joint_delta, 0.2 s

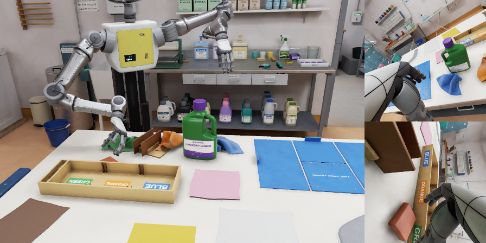R joints 30 50 -66 110 -9 -83 43, 602 -325 81, 20 -68 -71, 96 28 0, 91, tips 10 -3 134, 26 104 135, 7 105 135, -10 44 71. L joints 88 99 -92 138 66 -48 55, 543 337 364, 0 0 -100, -97 26 0, 104, tips 9 10 133, 25 -112 135, 7 -113 135, -11 -113 131. Torso joints 892. Base. Camera 1878 -572 746, -82 40 -40, 45 89 -4

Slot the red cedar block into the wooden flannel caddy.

R499499500499497499501499t500500500i500500500m500500500r500500500 Lm500500500 B500500500
